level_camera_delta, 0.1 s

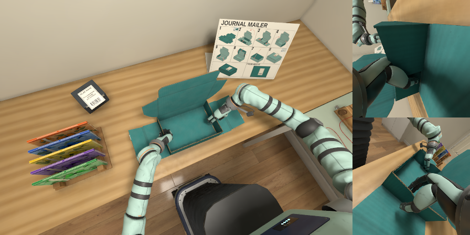R 263 723 278, 3 100 -6, -93 0 -37, 40, tips 13 13 104, 18 65 106, 4 66 105. L -2 753 218, -26 71 65, -93 -1 -37, 0, tips 13 -32 104, 18 -42 105, 4 -42 105. Base. Camera 774, 8 93 37, 100 -9 0

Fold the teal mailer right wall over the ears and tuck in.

R506458504501506502499t500499500i500500500m500500500 L499505500503500501500t505472486i497520490m500509495 B500500500
